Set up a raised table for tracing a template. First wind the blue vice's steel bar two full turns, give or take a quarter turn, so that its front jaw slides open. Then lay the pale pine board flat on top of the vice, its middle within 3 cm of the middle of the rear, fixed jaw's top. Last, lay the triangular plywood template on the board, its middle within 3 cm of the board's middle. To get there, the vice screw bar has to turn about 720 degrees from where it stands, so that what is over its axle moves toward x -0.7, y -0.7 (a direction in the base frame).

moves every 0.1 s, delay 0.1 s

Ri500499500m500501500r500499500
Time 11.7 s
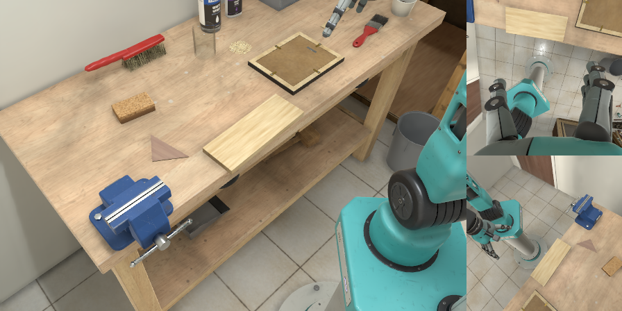C552 R554612425481598510555503584106t500436622i519562623m500562623r481562623

Ri500497500m500512494r500497500
Ri500485504m500517490r500485504
Ri500481505m500517490r500481505
Ri500481504m500515489r500481504
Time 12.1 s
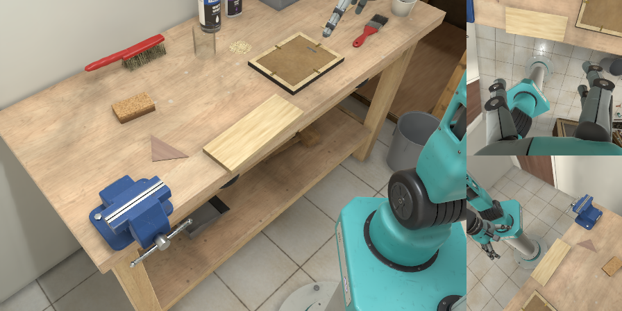C552 R554612425481598510555503584106t500436622i519551626m500577615r481551626

Ri500481502m500510492r500481502
Ri500481501r500481501
Ri500481499m500503497r500481499
Ri500481498r500481498
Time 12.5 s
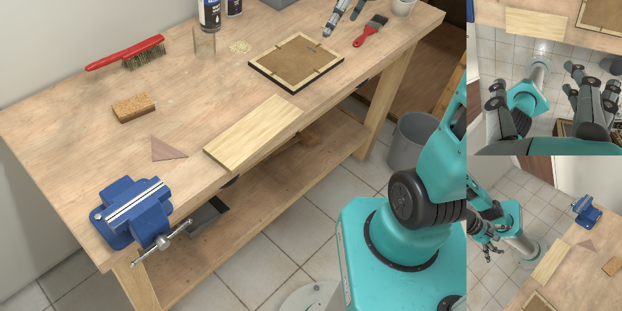C552 R554612425481598510555503584106t500436622i519531629m500586608r481531629

Ri500482497r500482497
Ri500482495r500482495
Ri500483494r500483494
Ri500483493r500483493
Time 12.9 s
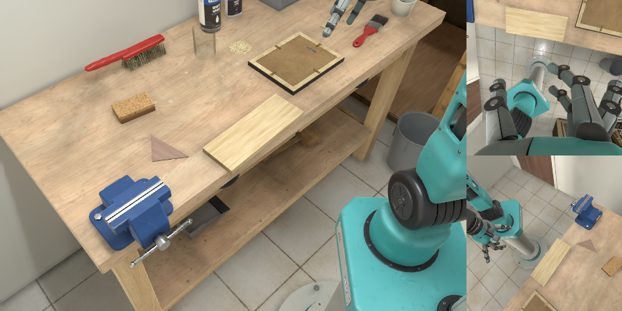C552 R554612425481598510555503584106t500436622i519507624m500587607r481507624

Ri500484492r500484492
R495504497500499501500i500486491r500486491
R487510491501498501500i500490492r500490492
R479516485501497502500i500493493r500493493
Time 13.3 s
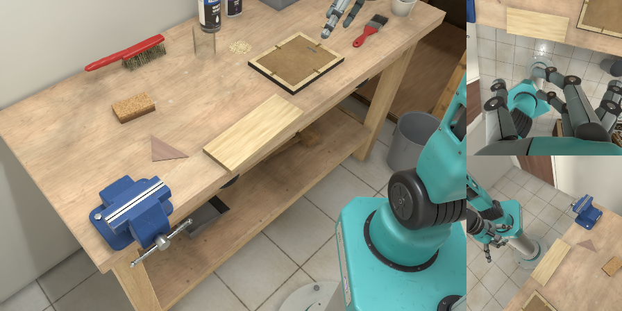C552 R552614424479597510554503584106t500435622i519489614m500587607r481489614

R473522480502496503500i500495494r500495494
R468526477502495503500i500496494r500496494
R465528474502495503500i500497494r500497494
R463531472502495504500i500498495r500498495
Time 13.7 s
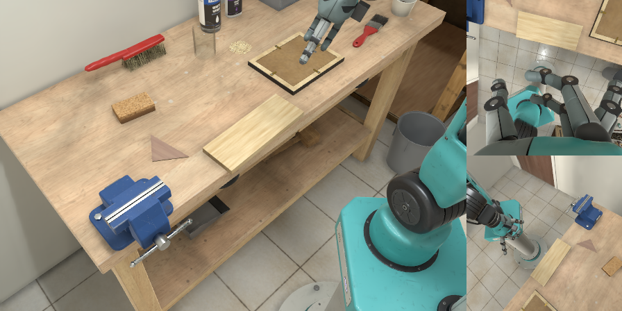C552 R538625414475596510548503588106t500435622i519484606m500587607r481484606

R464531471503494504500i500498495r500498495
R465532469504494504500i500498495r500498495
R466532469504494503500i500499495r500499495
R468532467504494503500i500499495r500499495
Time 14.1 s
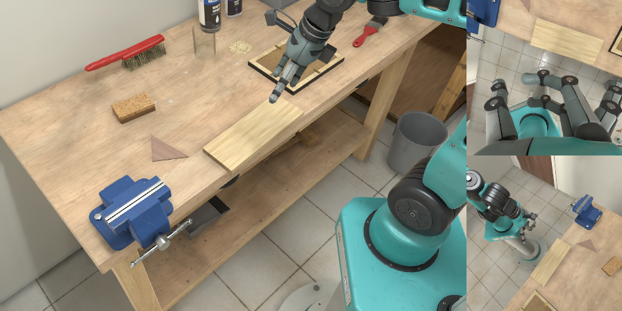C552 R525636403470594513541501591106t500436622i519482601m500587607r481482601

R469532466504494503500i500499495r500499495
R472531465505494503500i500499495r500499495
R472532464505493502500i500500495r500500495
R474532462506493502500i500500495r500500495
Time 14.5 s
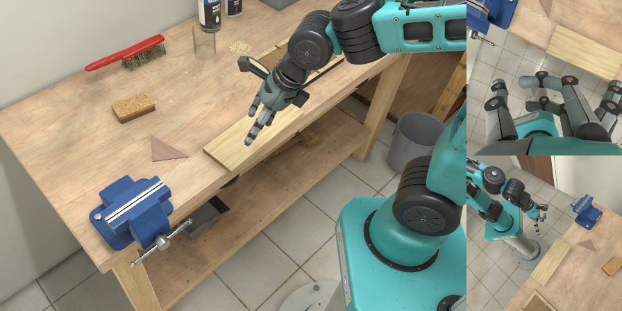C552 R510652387465592516531495595106t500436622i519481594m500587607r481481594

R475532462507493502500i500500495r500500495
R476533460507492503500i500500494r500500494
R478532460507491503500i500500495r500500495
R480532459508490503500i500501495r500501495
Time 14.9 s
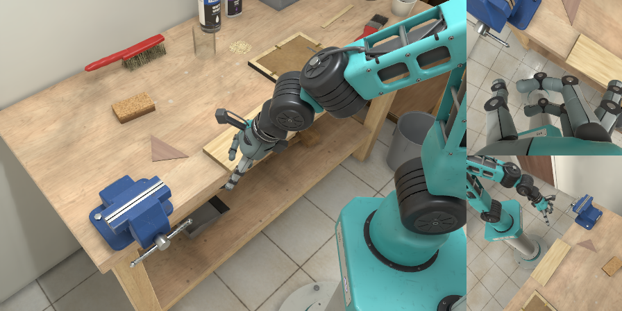C552 R500666371459589522521486597106t500436622i519481587m500587607r481481587

R481532458509490503500i500501495r500501495
R481531457510490504500
R482531456510489504500
R484529455510487505500
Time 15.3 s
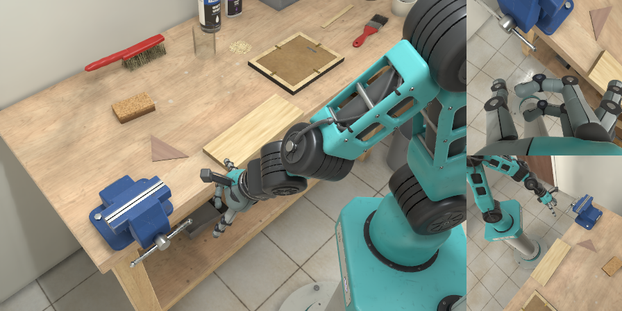C552 R491679353452583527507473596106t500436622i519482582m500587607r481482582

R484528454510486505500
R485527455510486505500
R485526456510485506500
R485526460509485506500
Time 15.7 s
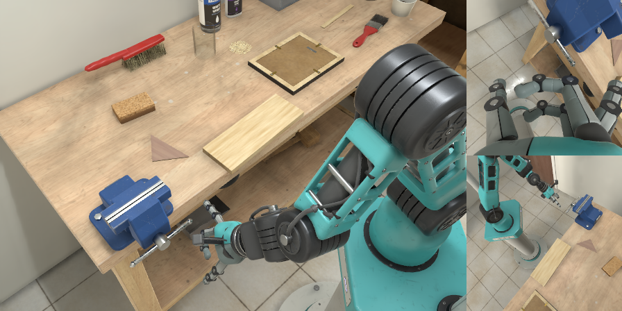C552 R484691334440575528490458590106t500436622i519482582m500587607r481482582

R484527468509487505500
R484524481506491504500
R486520495504494503500
R490513502
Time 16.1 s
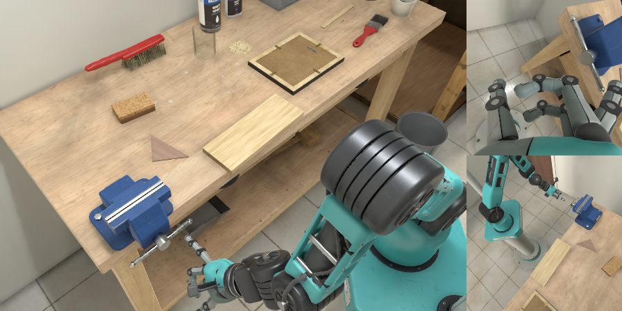C552 R478700325432569526480449584106t500436622i519482582m500587607r481482582

R495506502
hold
hold
R500500502
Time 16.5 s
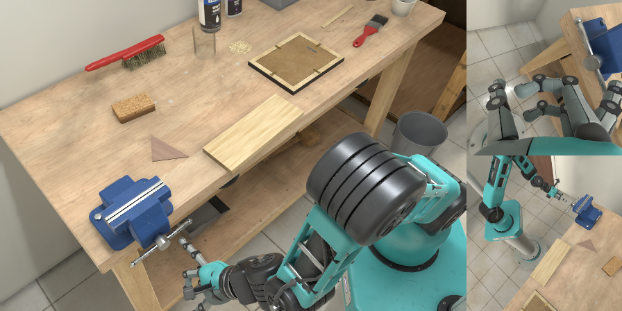C552 R476702325431568525479448583106t500436622i519482582m500587607r481482582

R498501508
R496501516
R494501523
R492501526
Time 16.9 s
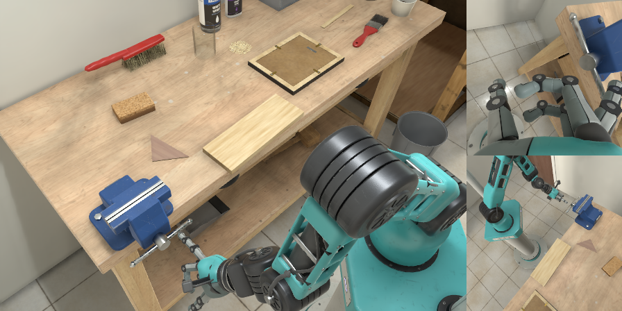C552 R475702331431568526480448583106t500436622i519482582m500587607r481482582

R492501524
R494502522500500499500
R500510515
R504519509
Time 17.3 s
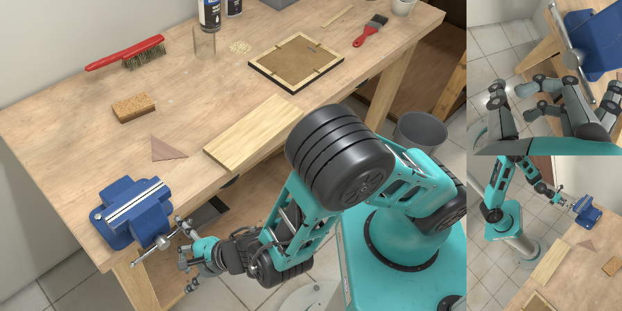C552 R473704340432569525479448583106t500436622i519482582m500587607r481482582

R504529504
R501535500
R495536493
R488535487499500500500m500495506
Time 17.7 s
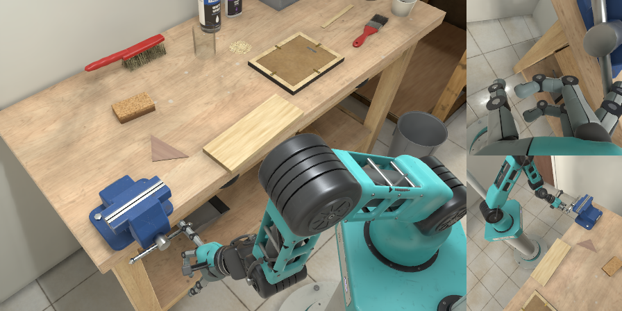C552 R473717340432568526479448583106t500436622i519482582m500591604r481482582

R481528481m500494506
R476520477m500492508
R472509473m500487512
R471499471m500485513
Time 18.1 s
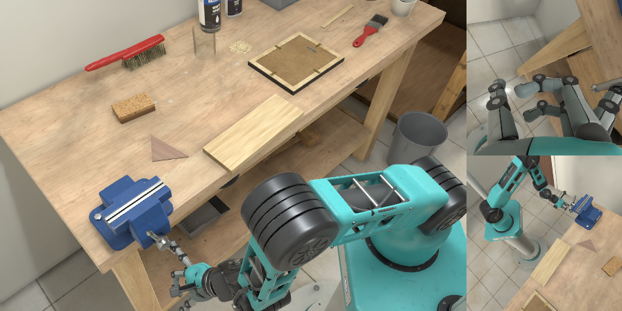C552 R465726333432568526480448583106t500436622i519482582m500591604r481482582

R473489473m500488510
R475480476m500498502
R481471482m500506495
R487464486m500506495
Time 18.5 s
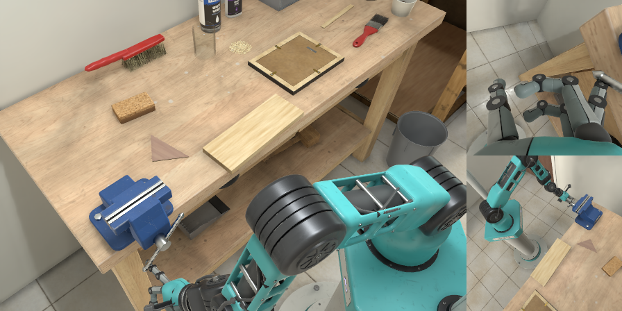C552 R454719323432568526480449583106t500436622i519482582m500578615r481482582

R495460494m500506495
R502460501m500506495
R511465509m500506495
R517469516m500506495
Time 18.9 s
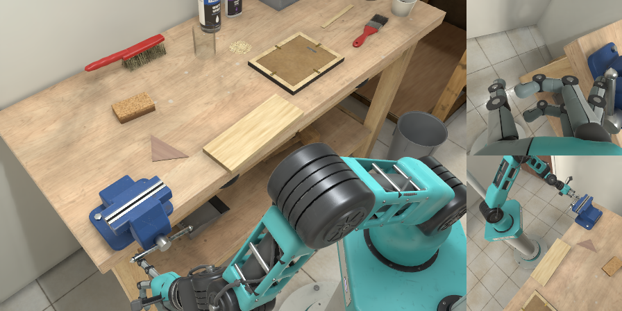C552 R455703323432569524479449583106t500436622i519482582m500575618r481482582

R523478521m500506495
R527486525m500506495
R529497527m500507496
R529508527m500507496
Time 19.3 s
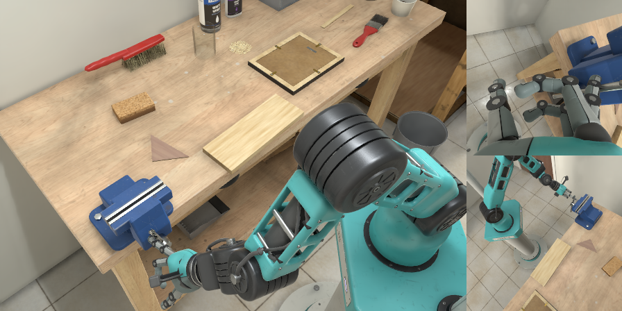C552 R465696331431568524478448583106t500436622i519482582m500570620r481482582

R528519525
R524527521m500506495
R518535516m500506495
R510539509m500506495
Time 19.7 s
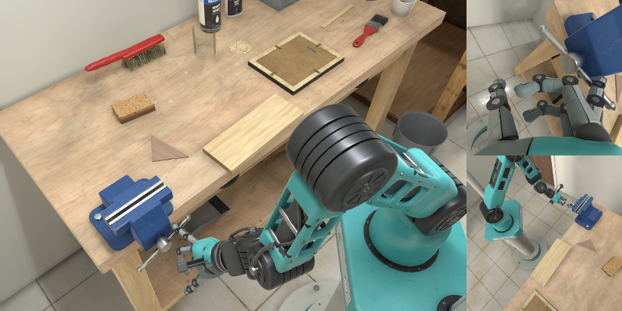C552 R473704339431568525478447582106t500436622i519482582m500576617r481482582

R502541501m500506495
R495540493m500506495
R488535487m500506495
R481529481m500506494
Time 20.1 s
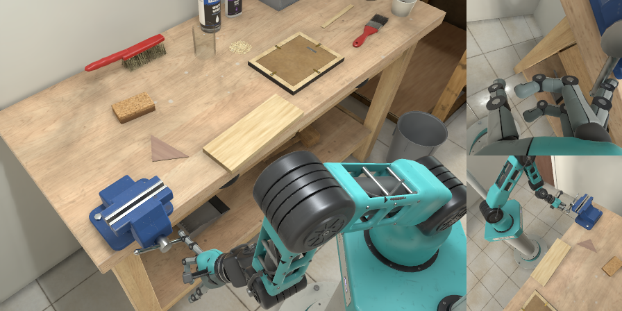C552 R472721337431568526479447582106t500436622i519482582m500587607r481482582

R476520476
R473511473
R472499473m500499502
R473489474
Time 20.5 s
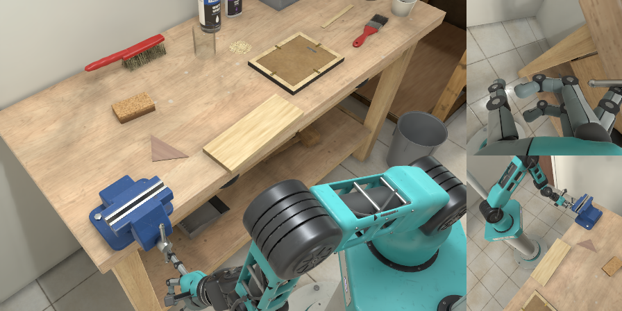C552 R462725328431568526481448583106t500436622i519482582m500591603r481482582

R477479477m500499501
R481471481m500496503
R488465488m500495505
R495462495m500496504
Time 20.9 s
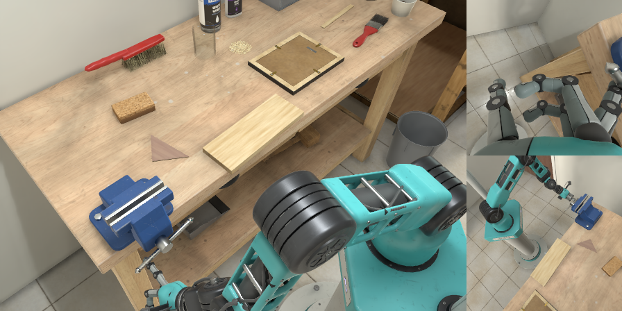C552 R454716321431568525480449584106t500436622i519482582m500586608r481482582

R504462503m500501500
R511465510m500506495
R518471516m500514487
R523478521m500515487
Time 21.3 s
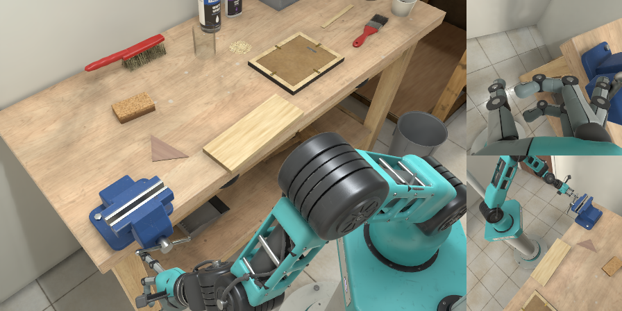C552 R457701323431569524479449583106t500436622i519482582m500578616r481482582

R527488525
R529498526
R528509526m500513488
R526518523
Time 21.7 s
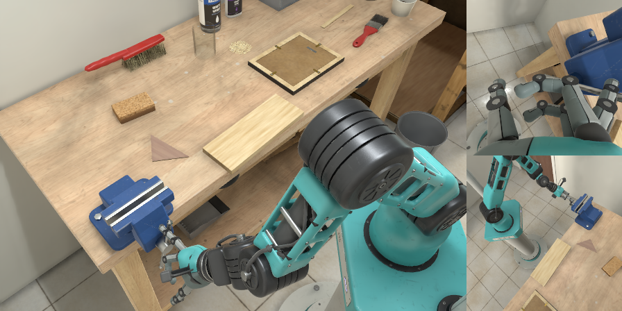C552 R469698333431568525478448583106t500436622i519482582m500587607r481482582

R521524517
R515525512m500504495
R509521507m500500499
R505516503m500496504
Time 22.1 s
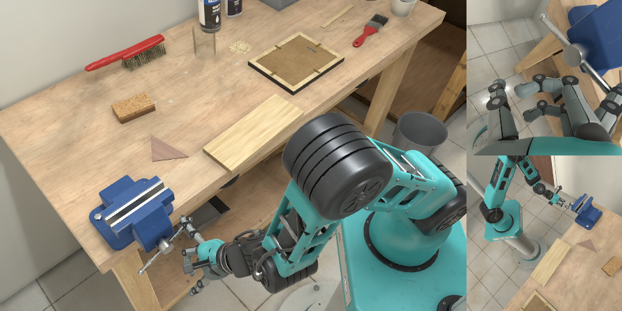C552 R475706339432568525478448583106t500436622i519482582m500593601r481482582

R502510501m500494506
Rm500495506
Rm500497503
Rm500500499
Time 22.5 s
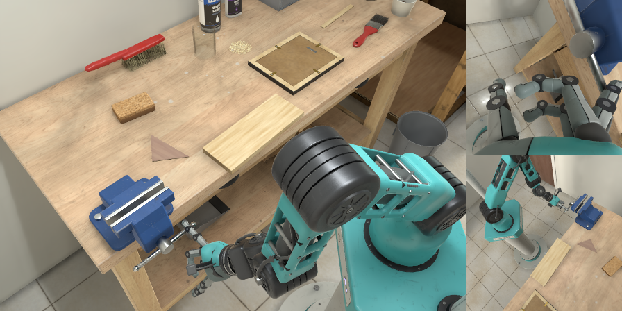C552 R476709339432568526479448583106t500436622i519482582m500588607r481482582

R501499499m500499500
R506494493
R511488490499500500500
R515486499497500497500m500501500
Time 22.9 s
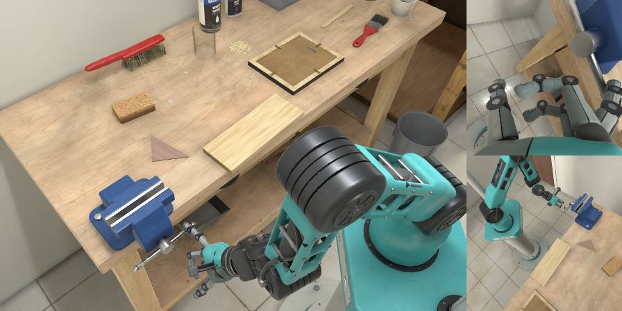C552 R478708337432568525479448583106t500436622i519482582m500586608r481482582

R516488515494501493500m500501500
R514494535491502489500m500501500
R510500549489501487500
R508501554489500488500
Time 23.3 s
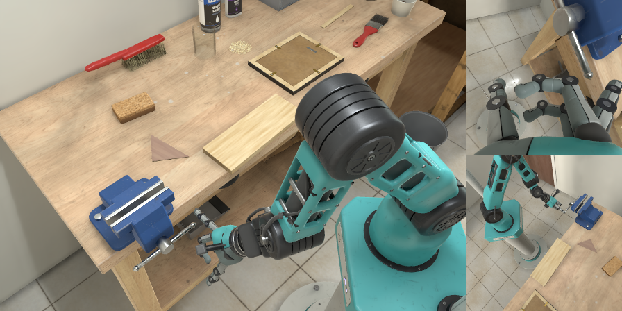C552 R484704346440578519475460588106t500436622i519482582m500587607r481482582

R509500554489499490500
R512498553490497492500
R514496553490495495500
R516494552491493498500
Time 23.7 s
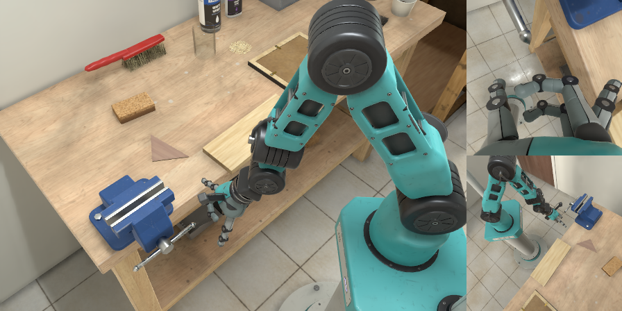C552 R490704371451587503467479592106t500436622i519482582m500587608r481482582

R518493553491492499500
R519492552492492500500
R519492551492491502500
R520492552492490503500
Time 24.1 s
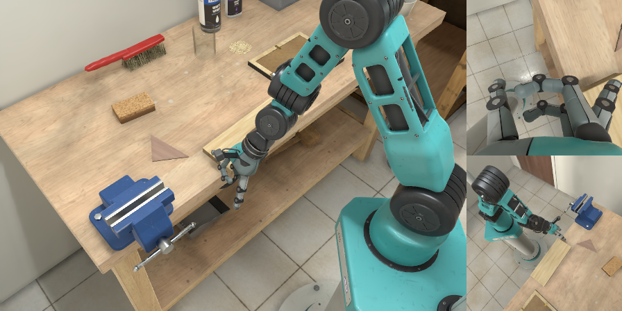C552 R498700393451586486457490589106t500436622i519482582m500586608r481482582

R520491552492490503500
R520491550492490504500
R521490551492490505500
R521490550492490505500
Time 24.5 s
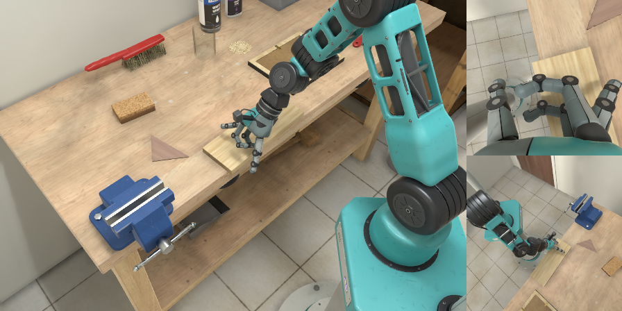C552 R507696414450581469444497583106t500436622i519482582m500586608r481482582

R521490549493490505500
R519491544493490505500
R517492539494491504500
R513494531495493503500
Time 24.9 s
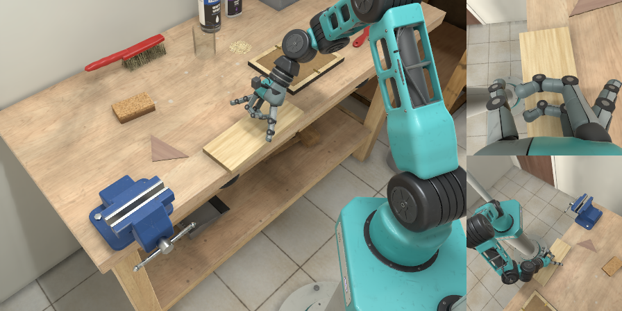C552 R515692433450574454433500574106t500436622i519482582m500586608r481482582

R510495523497495503500
R505498512
hold
R500500499499500500500
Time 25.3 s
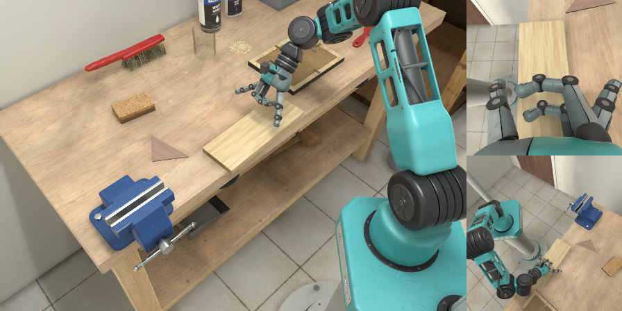C552 R518690439450571450429500571106t500436622i519482582m500586608r481482582

R500500499
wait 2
Ri500504514m500498502r500504514
Ri500535540m500490508r500535540
Ri500581537m500482512r500581537
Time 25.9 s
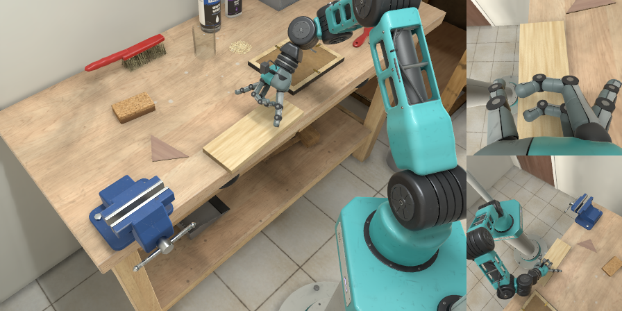C552 R518690439450571450429501571106t500436622i519483590m500585609r481483590

Ri500597511m500479512r500597511
hold
hold
Ri500512491r500512491
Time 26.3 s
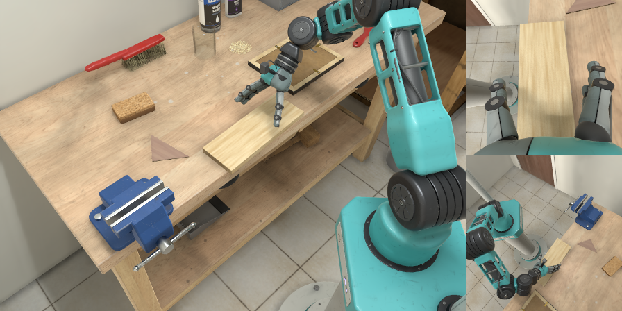C552 R518690439450571450429501571106t500435622i519578615m500565622r481578615

Ri500505496m500499501r500505496
Rt500494497i500505496m500506498r500505496
Rt500491496m500509496
hold
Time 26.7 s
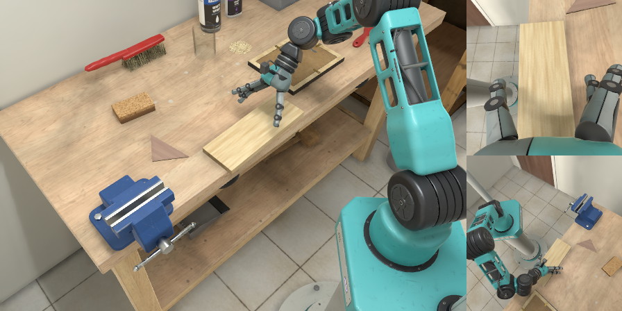C552 R518690439450571450429501571106t500434621i519585610m500566622r481585610

hold
hold
hold
hold
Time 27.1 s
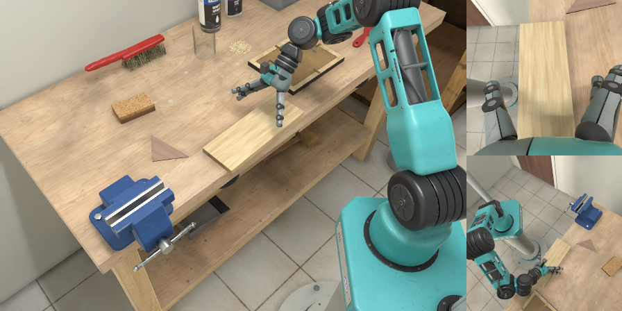C552 R518690439450571450429501571106t500428618i519586609m500572619r481586609

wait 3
R500506500
R500512499
R500516498
R500518498501500500500
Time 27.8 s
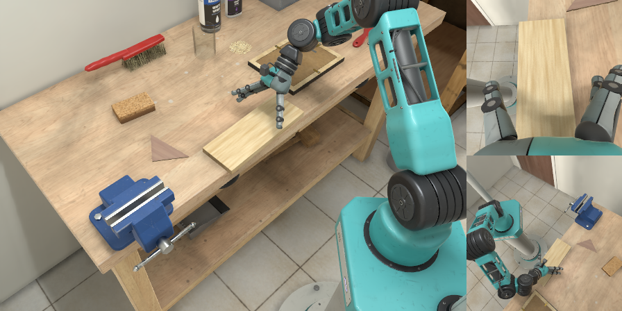C552 R518694438450570450429501571106t500428617i519586609m500572619r481586609

R500519499
R500519499
R500517500
R500514500
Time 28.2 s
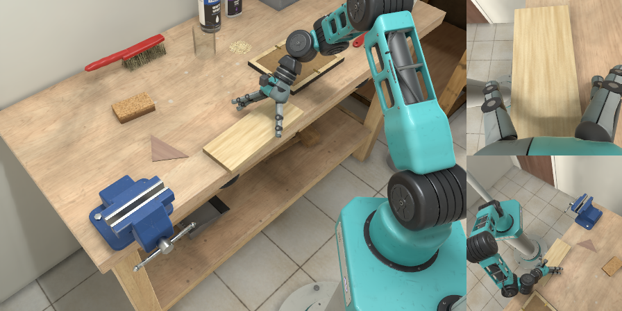C552 R518701438450571450429500571106t500428617i519586609m500572619r481586609

R501511500
R500508500
R500504500
hold
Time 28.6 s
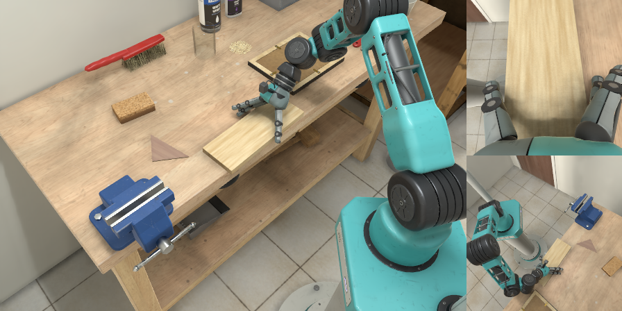C552 R518706438450571450429500571106t500428617i519586609m500572619r481586609

hold
hold
Rt500512504i500500499m500487504r500500499
Rt500515504m500484504
Rt500516503m500483503
